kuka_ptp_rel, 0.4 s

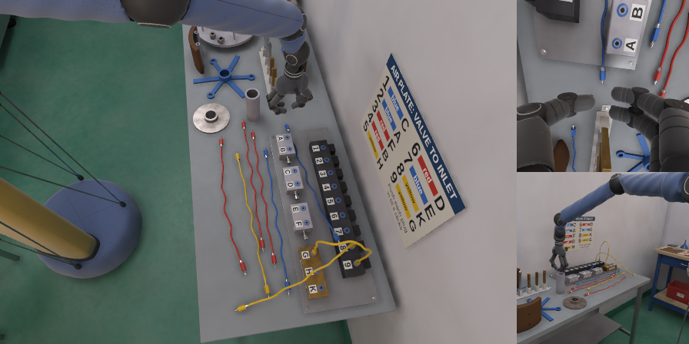R joints 11 96 -53 72 -49 20 -39, 375 -1027 107, 3 3 -100, -41 91 2, 20, tips 0 -22 158, 15 21 160, -15 20 160. Torso joints 899. Base. Camera -386 -1089 1041, 46 11 -88, 20 -98 -1

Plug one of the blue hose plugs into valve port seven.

PTP_REL {A1 -0.62, A2 -5.61, A3 2.29, A4 -4.64, A5 -1.77, A6 -3.15, A7 -5.64}
GRIP(19.5)
